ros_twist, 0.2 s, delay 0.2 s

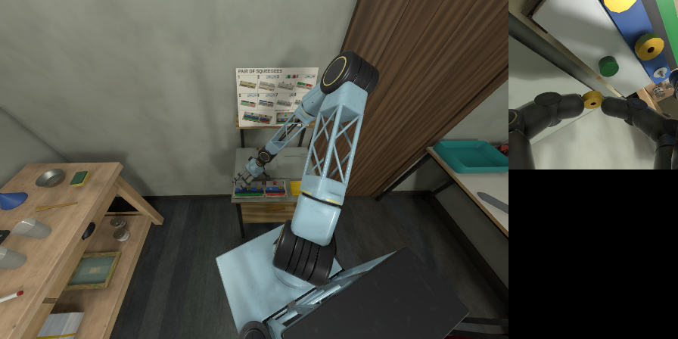R 610 -72 60, 28 32 -91, -41 89 19, 17, tips 0 -22 158, 30 95 176, 0 19 160, -30 95 176. Camera 9 170 936, 57 -27 -78, -43 -90 0

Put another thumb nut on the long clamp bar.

twist: {linear: {x: -0.051, y: 0.129, z: 0.006}, angular: {x: 0.10, y: -0.12, z: 0.45}}
gripper: {position: 0.003}
thumb: {thumb_x: 0.000, thumb_y: 0.000, thumb_z: 0.000}
index: {index_x: 0.000, index_y: 0.000, index_z: 0.000}
middle: {middle_x: 0.000, middle_y: 0.000, middle_z: 0.000}
ring: {ring_x: 0.000, ring_y: 0.000, ring_z: 0.000}
